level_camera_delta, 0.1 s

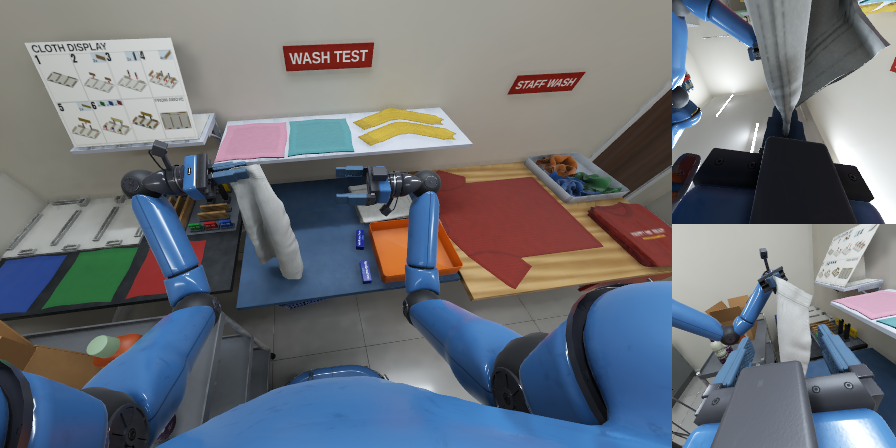R 12 400 443, -100 0 -1, -1 -1 100, 92. L -223 342 430, 98 -4 20, -21 -27 94, 9. Base. Head -6 52. Camera 1661, 0 79 62, 100 0 0

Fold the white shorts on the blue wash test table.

R500501499 L501500499500500500496 B500500500 E500500
